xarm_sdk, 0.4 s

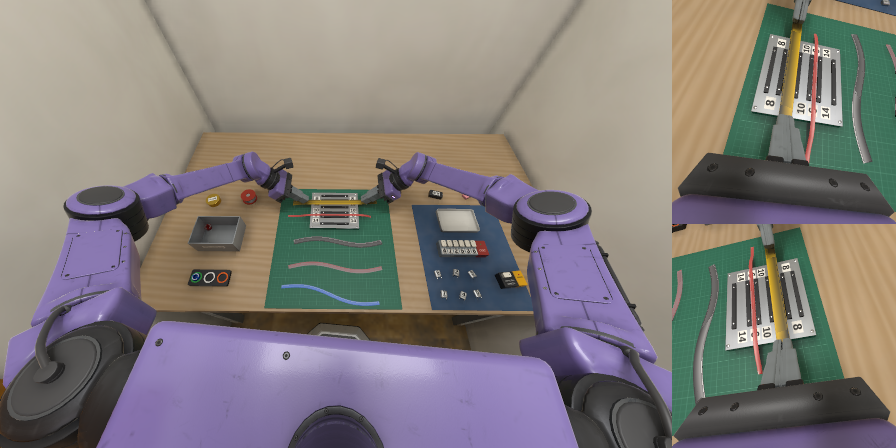R 597 -58 44, -5 68 -74, 100 8 0, 1. L 580 162 43, 5 -68 -73, -100 -8 0, 0. Base. Head 5 60. Camera 117 6 683, 50 4 -86, 9 -100 0
right.set_servo_cartesian([597.0, -57.6, 44.2, 179.8, -42.7, 94.5])
right.set_gripper_position(5)
left.set_servo_cartesian([579.6, 161.7, 42.9, 179.8, -42.9, -85.3])
left.set_gripper_position(0)
base.move(0.0, 0.0, 0.0)
head.move(5.1, 59.8)

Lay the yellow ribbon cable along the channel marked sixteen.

right.set_servo_cartesian([596.8, -58.5, 26.7, 179.8, -42.5, 94.5])
right.set_gripper_position(38)
left.set_servo_cartesian([578.8, 162.6, 24.7, 179.8, -42.4, -85.3])
left.set_gripper_position(32)
